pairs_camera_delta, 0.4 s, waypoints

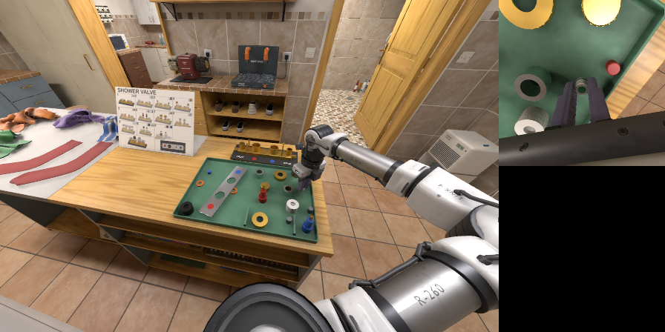R 208 79 645, 1 74 67, 88 -32 35, 16. Base. Camera 1381, 0 -74 -67

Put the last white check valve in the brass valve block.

position x=-16 y=-143 z=+66 rotation rx=+0.5 ry=+2.9 rz=+2.3 grip=-16 | base forward=+0 left=+0 turn_left=+0.0
